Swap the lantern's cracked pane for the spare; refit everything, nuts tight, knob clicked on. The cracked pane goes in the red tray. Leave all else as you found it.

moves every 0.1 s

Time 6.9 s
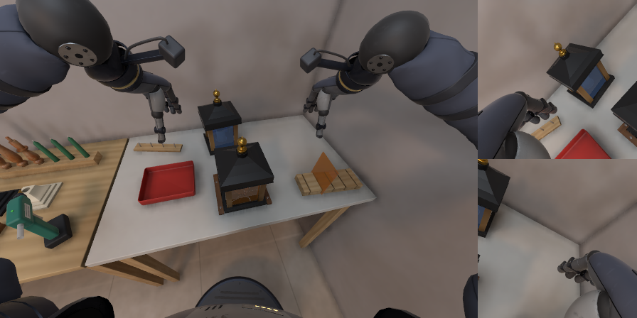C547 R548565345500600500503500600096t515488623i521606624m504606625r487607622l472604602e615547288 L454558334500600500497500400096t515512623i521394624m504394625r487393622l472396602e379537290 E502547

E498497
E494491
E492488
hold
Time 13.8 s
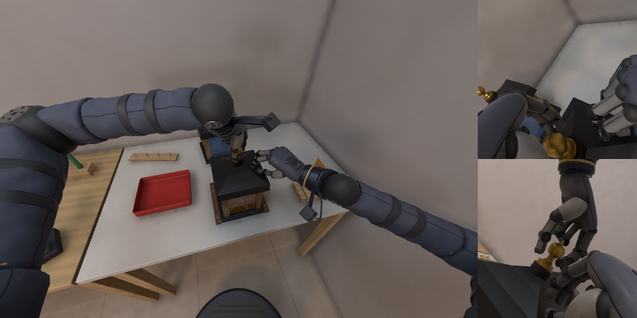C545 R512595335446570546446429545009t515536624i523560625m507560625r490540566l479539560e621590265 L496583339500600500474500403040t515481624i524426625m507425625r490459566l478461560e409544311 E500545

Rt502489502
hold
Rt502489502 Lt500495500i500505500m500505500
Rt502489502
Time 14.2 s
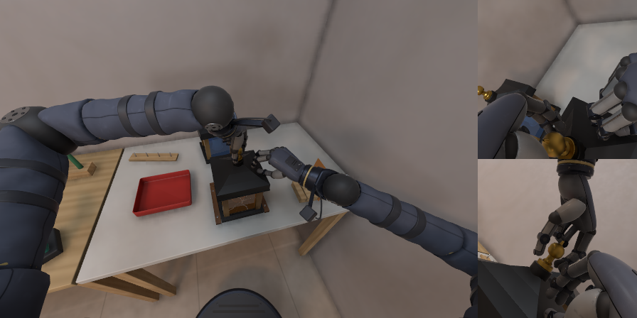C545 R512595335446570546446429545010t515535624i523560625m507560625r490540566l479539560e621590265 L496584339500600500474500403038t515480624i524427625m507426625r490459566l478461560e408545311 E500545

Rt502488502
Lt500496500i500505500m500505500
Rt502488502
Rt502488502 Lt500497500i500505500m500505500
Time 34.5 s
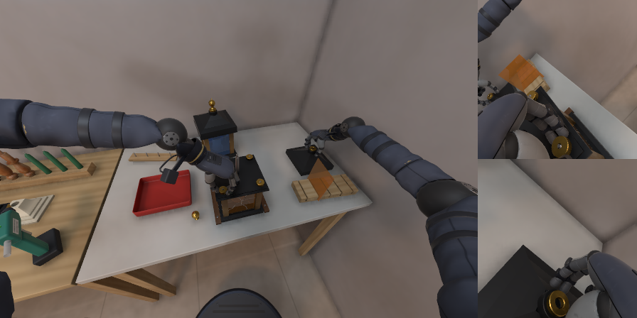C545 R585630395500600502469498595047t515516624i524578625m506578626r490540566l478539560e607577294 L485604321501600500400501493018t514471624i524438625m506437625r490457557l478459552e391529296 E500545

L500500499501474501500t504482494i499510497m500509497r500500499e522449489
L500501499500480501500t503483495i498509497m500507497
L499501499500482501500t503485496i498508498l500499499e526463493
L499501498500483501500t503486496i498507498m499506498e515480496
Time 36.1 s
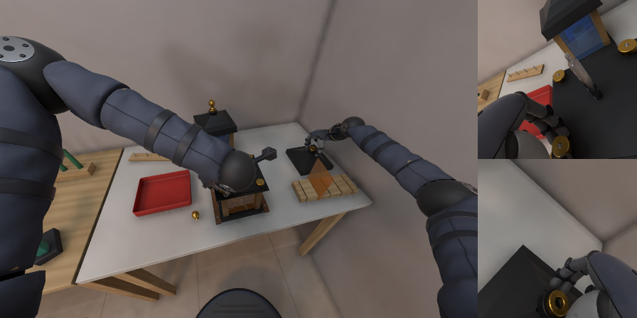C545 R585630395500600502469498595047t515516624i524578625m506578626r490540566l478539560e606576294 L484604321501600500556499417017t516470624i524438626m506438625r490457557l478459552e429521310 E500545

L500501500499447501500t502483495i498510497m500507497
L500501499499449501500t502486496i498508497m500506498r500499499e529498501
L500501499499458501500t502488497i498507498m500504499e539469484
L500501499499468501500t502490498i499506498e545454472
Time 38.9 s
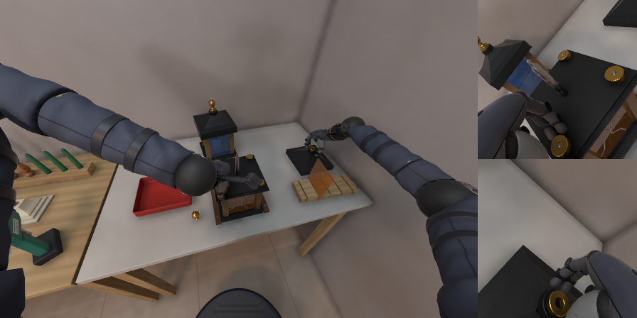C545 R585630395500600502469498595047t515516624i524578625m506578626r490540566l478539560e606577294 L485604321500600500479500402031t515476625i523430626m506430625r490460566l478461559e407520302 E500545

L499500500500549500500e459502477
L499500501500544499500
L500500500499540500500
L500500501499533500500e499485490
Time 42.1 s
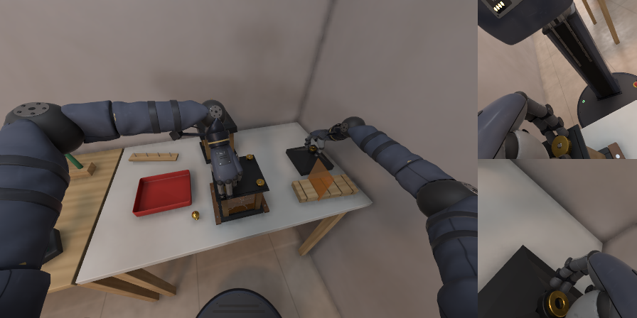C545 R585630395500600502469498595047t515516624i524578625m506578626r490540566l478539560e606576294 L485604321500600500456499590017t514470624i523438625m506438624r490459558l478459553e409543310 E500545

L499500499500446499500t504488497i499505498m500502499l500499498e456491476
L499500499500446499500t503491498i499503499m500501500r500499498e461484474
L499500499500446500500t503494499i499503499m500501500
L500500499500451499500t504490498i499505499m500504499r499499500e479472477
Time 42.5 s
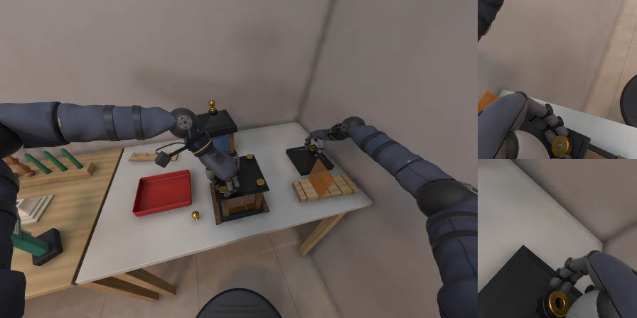C545 R585630395500600502469498595047t515516624i524578625m506578626r490540566l478539560e606577294 L485604321500600500409500542019t514470624i524437625m506437624r490458556l478458551e394536300 E500545

L500500499501458499500t504485496i499508498m500506498
L500500499501463499500t505483495m500506498r500499500
L500500499500470499500t504485496
L500500499500480500500t504487496i499507498m500505498e517462491
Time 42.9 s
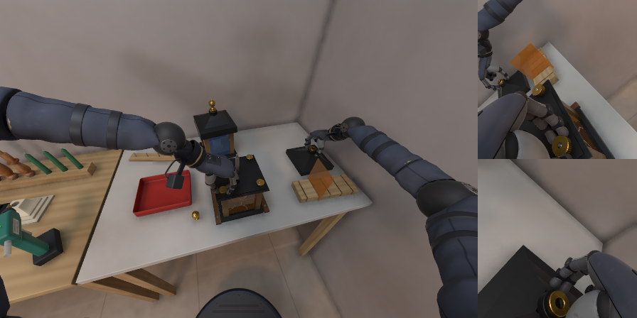C545 R585630395500600502469498595047t515516624i524578625m506578626r490540566l478539560e606577294 L484604321500600500402500480018t515470624i524437625m506437624r490457556l478458551e393521294 E500545

L501500499500486500500t504489497i499506498m500504498e523463493
L501500499500488500500t504490497e529461492
L500500499500489500500m500503499
L499500499500489500500t503487497m500504499e528470492
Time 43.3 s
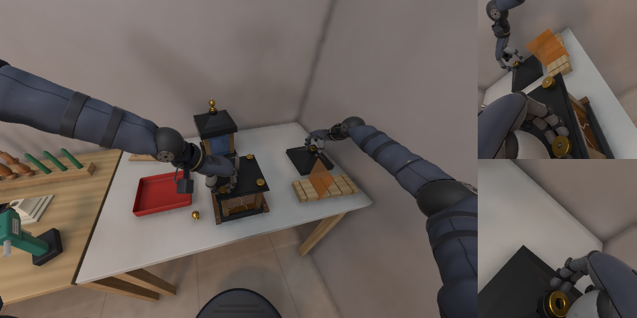C545 R585630395500600502469499595047t515516624i524578625m506578626r490540566l478539560e607576294 L485604321500600500407500462018t515471624i524437625m506437624r490457556l478458551e404506291 E500545

L500500498500489500500t504484495i498508498m499506498e513486496
L500500498500489500500t504483495
L500500499500489500500
L500500499500487500500t505484496
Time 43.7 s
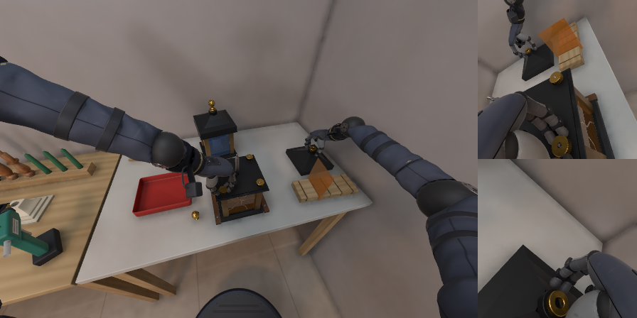C545 R585630395500600502469498595047t515516624i524578625m506578626r490540566l478539560e606576294 L484604321500600500415500448018t515470624i524437625m505437624r490457556l478458551e404506290 E500545

L500501499500477500500t504486496
L500500499500464500500t503487496m501505498e493523513
L500500499500455499500t503489497i499507498m501504499
L501501499500450500500t503491497i499506498e532503521
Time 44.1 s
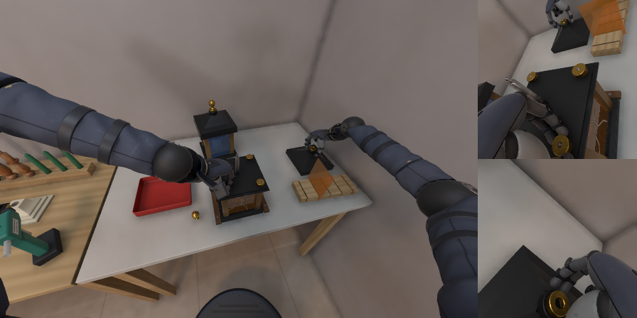C545 R585630395500600502469498595047t515516624i524578625m506578626r490540566l478539560e607576294 L484604321500600500440500420018t516470624i524436626m506437624r490457556l478458551e402514296 E500545

L501500500500448500500t502492498m500503499
L501500500500447500500t502492498e554494519
L501500500500446500500t502489497i499506498m500504498
L501500500500446501500t503486496i499507498m500505498e547509518
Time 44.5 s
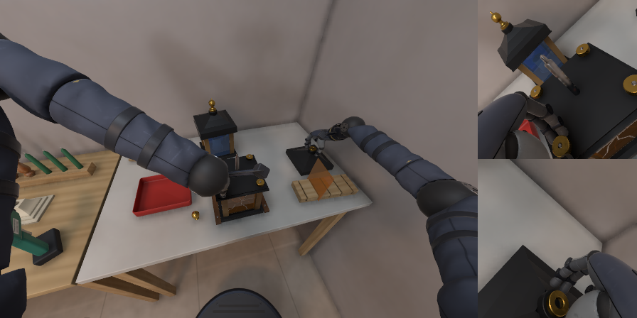C545 R585630395500600502469498595047t515516624i524578625m506578626r490540566l478539560e606577294 L484604321501600500522500402018t516471624i524437625m506437624r490457556l478458551e421513304 E500545

L500500500500447501500t503485496i499508498
L500500500500447501500t503484495m500506498
L500500500500447501500e532510509
L500500500499447500500e526506505
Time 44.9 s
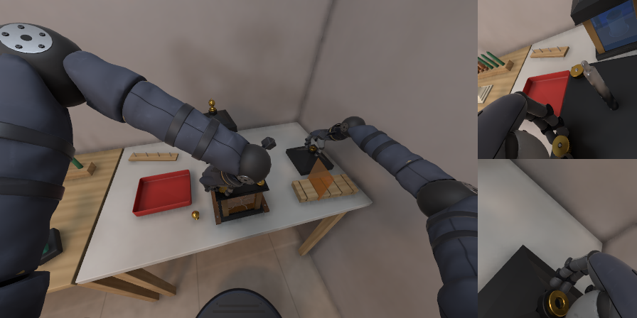C545 R585629395500600502469498595047t515516624i524578625m506578626r490540566l478539560e606576294 L484604321500600501584500445018t516470624i524437625m506438624r490457556l478458551e436518309 E500545

L500501499499451500500t503486496i498507498m499505498e532485493
L499501499499457501500t503488497e547460474
L499500499500462500500i498506498m500503499e553456465
L500499500500471499500t501494498i500503499m500501499e539473473
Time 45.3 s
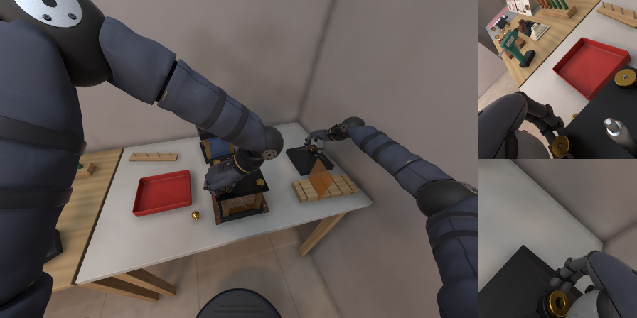C545 R584630395500600502469498595047t515516624i524578625m506578626r490540566l478539560e606577294 L484604321500600500600500507018t517471624i523437625m506439624r490457556l478458551e453506301 E500545

L500499501500486499500t499499500i501500500m500499500
Lt499502500i500499500m500499500
Lt499503500i500498500m500498500
L499499500500500500500t500503500i500496500m500496500
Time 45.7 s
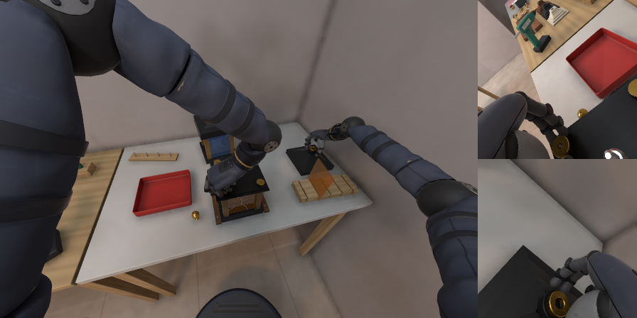C545 R585630395500600502469498595047t515516624i524578625m506578626r490540566l478539560e607576294 L485604321500600500598499519022t516473624i524435625m506436624r490457556l478458551e458504298 E500545

Lt500503500i500496500m500496500
L500500500i500496500r500501502l500501501
Lm500498501l500502504
L500500500500511500500t499501500m500498501r500502506l500501503e493502504
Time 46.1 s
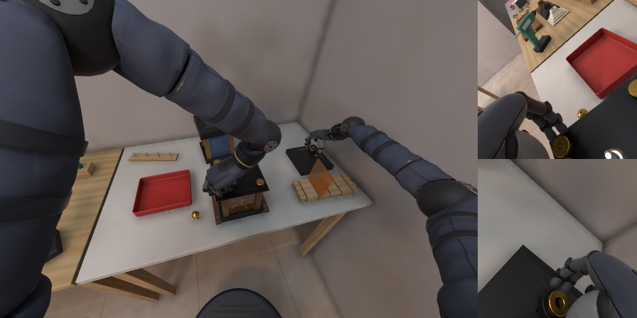C545 R585630395500600502469498595047t515516624i524578625m506578626r490540566l478539560e606576294 L484604321500600500598500519029t516476624i524431626m506432624r490458558l478459552e457504298 E500545

L499500499500532500500r500501504l501501505e477509512
L499500499500547500500e465514516
L499500500500552500500r500500502l500500503e458520518
L500500500500553500500m500499500r500500502l500500502e456523517
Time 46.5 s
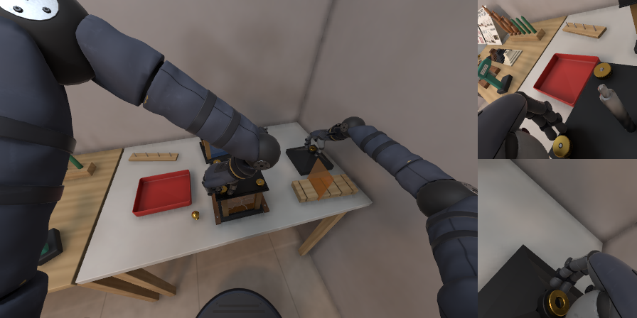C545 R585630395500600502469498595047t515516624i524578625m506578626r490540566l478539560e606577294 L484604321500600500592500461031t515476624i524430626m506431625r490459562l478460557e444509304 E500545

L501500500501553500500r500500502l500500502e453524513
L501500500501553500500r500500502e452520507
L500500500501552500500r500500502
L500500500501552499500
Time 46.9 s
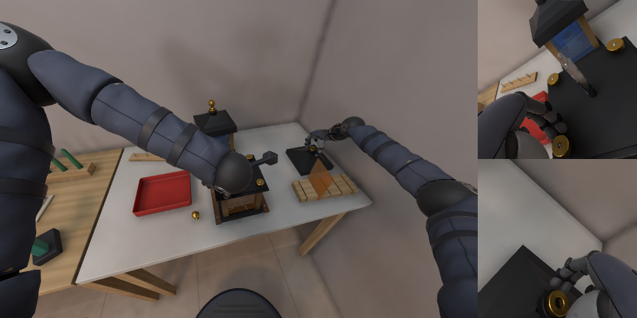C545 R585630395500600502469498595047t515516624i524578625m506578626r490540566l478539560e606576294 L485604321500600500538500407031t515476624i524430626m506430625r490459565l478460559e424517307 E500545

L499500500500552499500r500501501l501501501e448503484
L499500500500553500500
L499500500500553500500e449506477
L499500500500550500500
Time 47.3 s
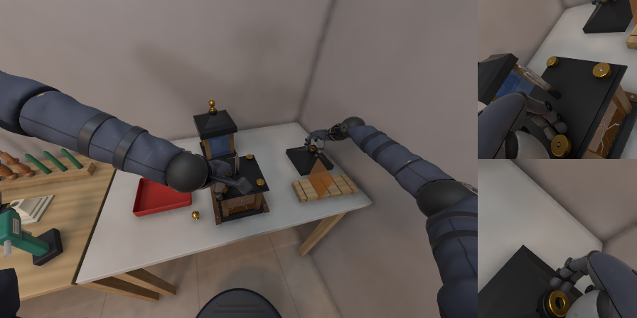C545 R585630395500600502469498595047t515516624i524578625m506578626r490540566l478539560e606577294 L485604321499600500462500408031t515476624i524430626m506430625r490460566l479461560e403519299 E500545

L500500501500544499500e473497481
L500500501500540499500
L500500501499534499500
L500499502500526499500e503487493
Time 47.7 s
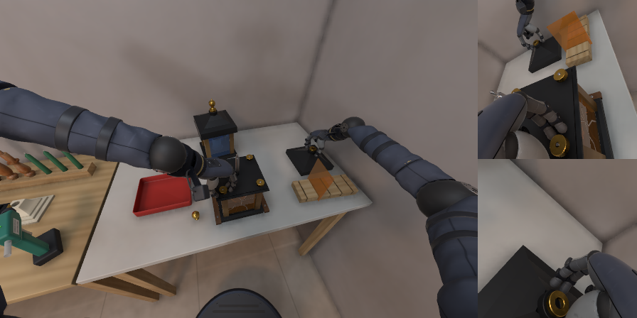C545 R585630395500600502469498595047t515516624i524578625m506578626r490540566l478539560e606577294 L484604321500600500416500445031t515476624i524430625m506430625r490460566l479461560e396516293 E500545

L500499502500522500500e496504499
L500500501500522500500e485526505
L500500501500524500500e479543508
L499500501500530500500e480558511
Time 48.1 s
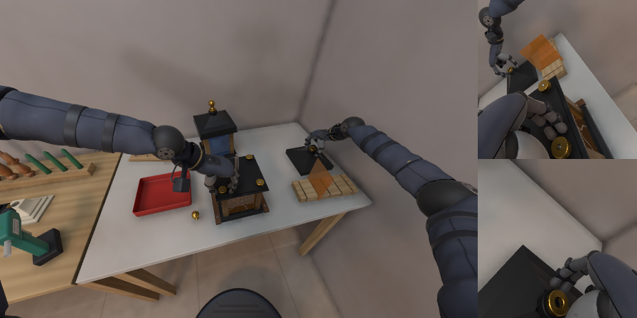C545 R585630395500600502469498595047t515516624i524578625m506578626r490540566l478539560e606577294 L485604321500600500403500475031t515476624i524430625m506430625r490460566l479461560e391524294 E500545

L499500500500535500500e486562512
L499500500500540500500e500553515
L500501500500546500500
L501500500500551500500
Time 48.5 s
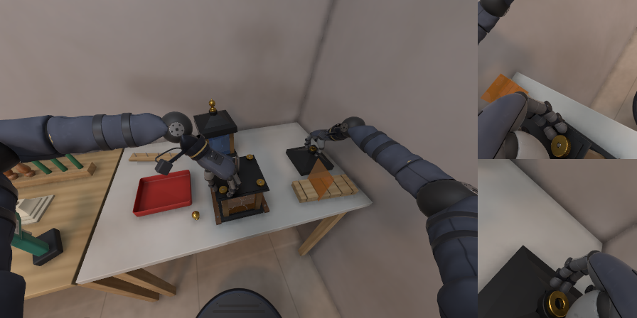C545 R585630395500600502469498595047t515516624i524578625m506578626r490540566l478539560e607577294 L484604321500600500405500532031t515476624i524430625m506430625r490460566l479461560e391546301 E500545

L501500500500553500500e536514525
L501500500500554500500
L501500500501554500500e544502522
L501501500501553501500e545497519
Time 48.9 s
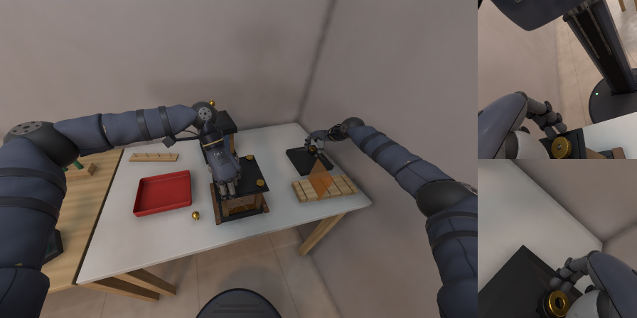C545 R585630395500600502469498595047t515516624i524578625m506578626r490540566l478539560e606577294 L484604321501600500456501590031t515476624i524430625m506430625r490460566l479461560e407551310 E500545

L500500500501553501500e546490516
L500500500501553501500t500495500i500505500m500504500
L500500500502553501500e539484508
L500500501502545502500t500495500i499506500m500504500e534480505
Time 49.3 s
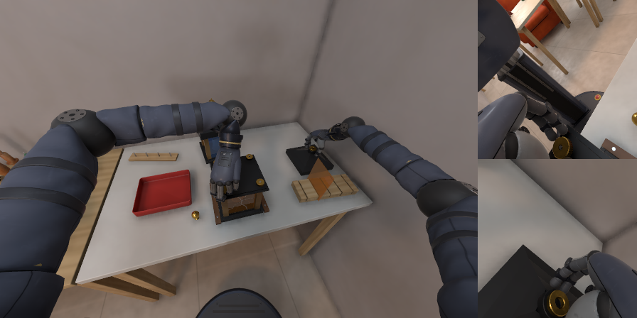C545 R585630395500600502469498595047t515516624i524578625m506578626r490540566l478539560e606576294 L484604321502600499522500598027t515475624i524433626m506432625r490460566l479461560e424547315 E500545

L500499501501525502500t500498499i499502499m501500500
L500500500501508501500t501483495i499508498m500506498r500499498l500499498
Lt503469488i498515495m500513495r500500497l500500497
Lt505457478i497522491m499519491
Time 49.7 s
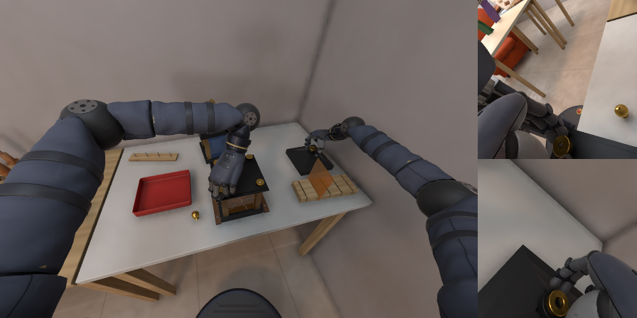C545 R585630395500600502469498595047t515516624i524578625m506578626r490540566l478539560e606576294 L485604321501600500552500586018t515470624i524437625m506438624r490460564l479461558e428544316 E500545

L499500500501492501500r500500497l501500497
L498500500501472501500t507461481i496522491m499515493r500500497e483501497
L498499499500455500500t507466485i497518493m499512495r500500497l501499497
L498500499500447499500t507473489i498515495m499509496r500500497e462501491
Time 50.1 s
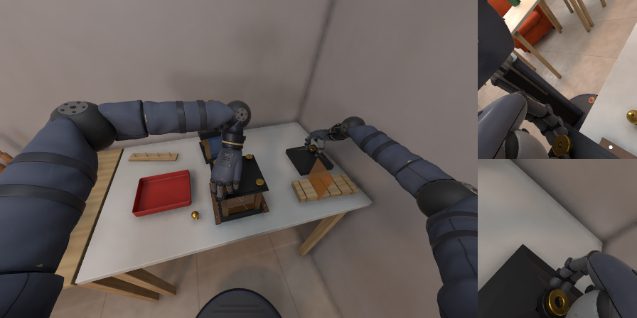C545 R584630395500600502469498595047t515516624i524578625m506578626r490540566l478539560e606576294 L485604321500600500519500598016t513469623i523437625m506439623r491460561l479461555e422545315 E500545

L498500499500446500500t506480494i499511497m500505499l500500498
L498500499500446500500t506486496i498508498m501502500r500499497l500500498e456496484
L498500499500446500500t506490498i498506499m501500500
L498500499500446500500t505492498i499504499m500499500l500499498e456491477
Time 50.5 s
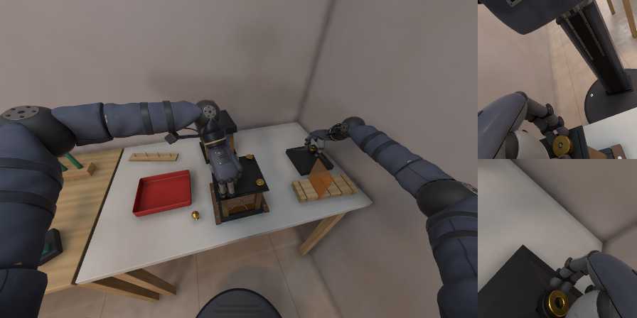C545 R585630395500600502469498595047t515516624i524578625m506578626r490540566l478539560e606577294 L485604321500600501444499583018t514471624i524437625m506438624r491459557l479460552e405544309 E500545

L498500498500446500500t505494499i499503499m500499500r499499499l500499499
L499501498500446499500t504495499r499498500l500499500e465482474
L499501498500449499500t505492498i498506498m500501499
L500500499500457499500t504486497i498508498m500504499
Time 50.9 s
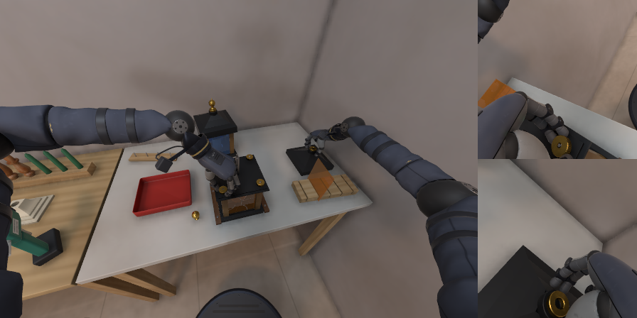C545 R585630395500600502469498595047t515516624i524578625m506578626r490540566l478539560e607577294 L485604321499600500402499521019t516471624i524437625m506436624r490458557l479459552e392537299 E500545

L500499499500463499500t503481494i498510497m500508497e496465484
L500500500501466500500t504476492i498513496m500511496r500500499l500499499e509452486
L500500500501471500500t503478493i498512496m500509497e519450489
L500499499500476500500t502484495i499509497m500506498r500499499e521458491
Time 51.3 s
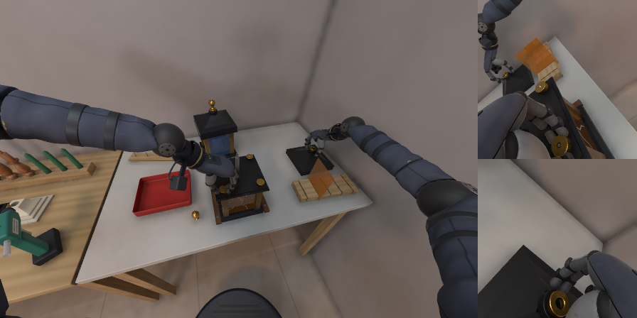C545 R585630395500600502469499595047t515516624i524578625m506578626r490540566l478539560e607576294 L485604321500600500403500477017t517470624i523437625m506437624r490458557l478458552e394519293 E500545

L500500499500478500500t501489497i499506498m500503499r500499499e514475495
L500500499500478500500t501492498i499505499m500503499e501498500
L500500499500475500500t501493498m500503499e490521506
L500501499500466500500t502492498e487540514
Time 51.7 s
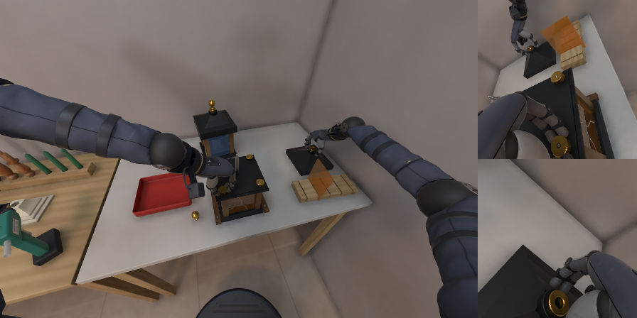C545 R585630395500600502469498595047t515516624i524578625m506578626r490540566l478539560e606577294 L484604321499600500418500443019t515470624i523437626m506436625r490457556l478458551e395517293 E500545

L500500500500458499500t502493498i499505498m500503499e497539519
L499500501500452499500
L500500500500448500500m500504498
L500500500500447500500t501489497i499508498m500506498e550495525
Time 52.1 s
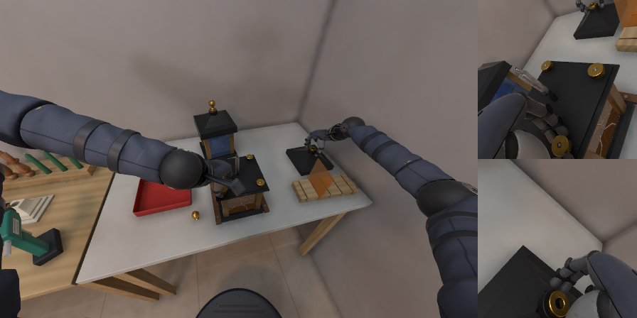C545 R585630395500600502469498595047t515516624i524578625m506578626r490540566l478539560e606577294 L485604321501600500471500404019t516470624i524436625m506436624r490457556l478458551e401527302 E500545

L500500500500447500500t501483495i499511497m499508497
L500500500500446501500t502481494i498511497m499509497e557491518
L499500500500446501500i498510497
L499500500500447501500t502483495i498509497m500507497e545500510
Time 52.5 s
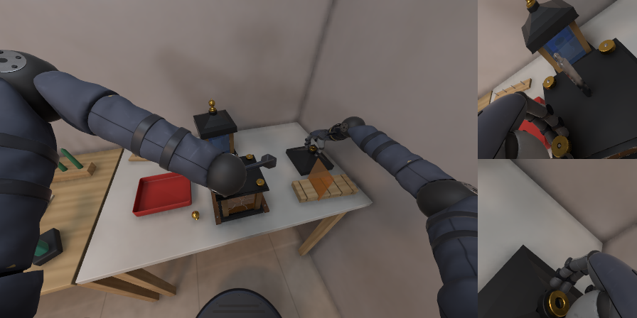C545 R584630395500600502469498595047t515516624i524578625m506578626r490540566l478539560e606576294 L484604321500600501547500412017t516470624i524438625m505438624r490457556l478458551e423525310 E500545

L499500500499447500500t501485496i499508498m500505498
L499500499499450500500t501487497i499507498e529504505
L499500499500453500500t501489497i499506498m500504498e527490498
L500501498500459500500t500491498i499505499m501503499e540456481
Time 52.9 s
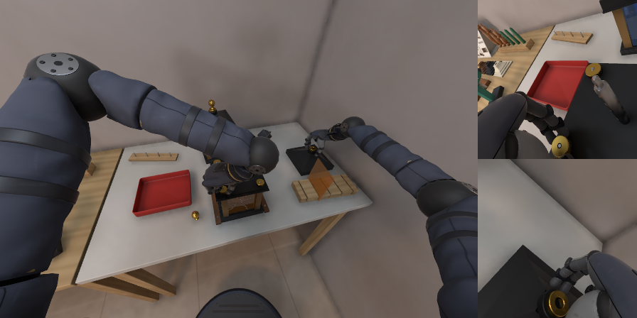C545 R585630395500600502469498595047t515516624i524578625m506578626r490540566l478539560e606577294 L484604321500600500591500459018t516471624i524438625m506438624r490457556l478458551e436524311 E500545

L500500498499466500500t500493498i499503499m501501500e548442469
L500499499500470500500t500494499r500501501l500501501e547452467
L499500499500473500500t500496499i499502499m500501500e539471473
L499500500500482499500t500499500i500501500m500501500e524485483
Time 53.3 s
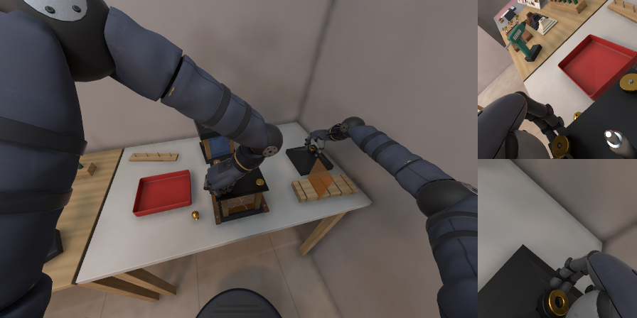C545 R584630395500600502469498595047t515516624i524578625m506578626r490540566l478539560e606577294 L484604321499600501599500513019t516471625i524437625m507437625r490458557l478459552e455505299 E500545

L499499500499492499500t500501500i500500501m500500499r500499499l500499499
Lt500502500i500498500m500499500
Lt501503500i500497500m500497500
Lt501503500i500496500m500496500
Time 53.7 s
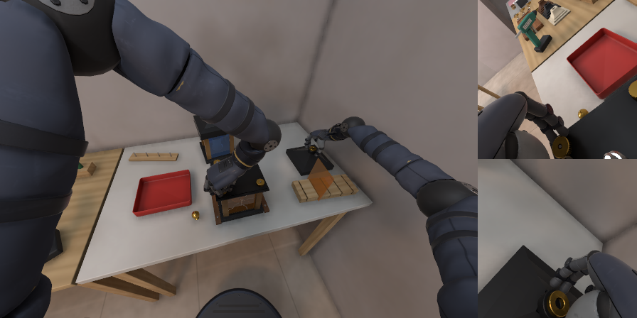C545 R585630395500600502469498595047t515516624i524578625m506578626r490540566l478539560e606577294 L484604321500600500598500520024t515474625i524435626m507435625r490457556l478458551e458504298 E500545

Lt500503500i500494500m500496500r500501502l500500502
Li500496500r500502506l501502505
Lm500498501r500501505l501502506
Lr500501503l501501503
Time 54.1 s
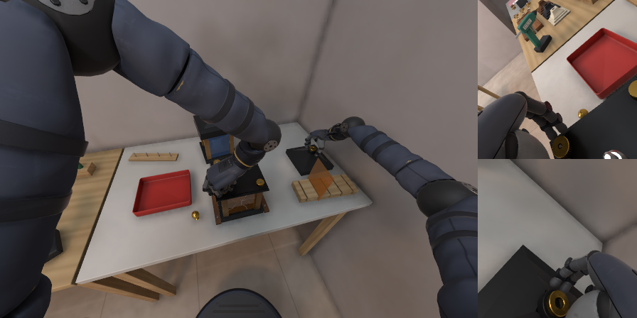C545 R585630395500600502469498595047t515516624i524578625m506578626r490540566l478539560e606576294 L484603321500600500598500520031t516477625i524430626m507431625r490459561l478460555e457504298 E500545

L500500499500502500500r500502503l500500502
L500500499500518500500r500502504l500500502e488503505
L500500499500538500500r500501503e471511514
L499500500500550500500r500500502e461517519
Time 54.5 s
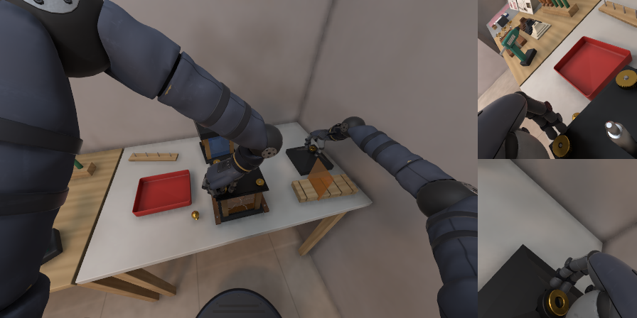C545 R584630395500600502469498595047t515516624i524578625m506578626r490540566l478539560e606576294 L484603321500600500600500492031t515477625i524430626m507430626r490461565l478460558e451505300 E500545

L499500501501552500500r500499501l500500501e459518517
L500500500501552500500e457519513
L501500500501553500500l500501501e453521510
L500500500501553500500
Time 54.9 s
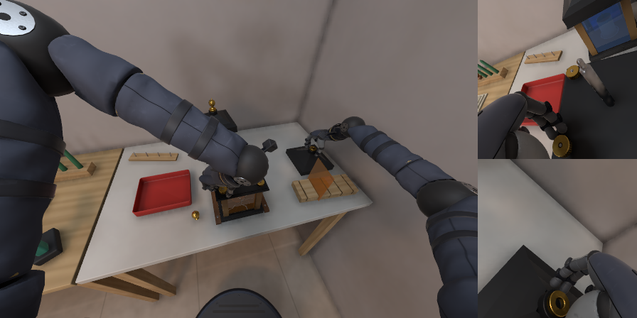C545 R585630395500600502469498595047t515516624i524578625m506578626r490540566l478539560e606576294 L484603321500600500566500425031t515477625i524430626m507430626r490460566l478460559e433514306 E500545

L500500500501552500500
L500500500500552500500l501500500
L499500500500552500500e446504484
L499500500500553500500
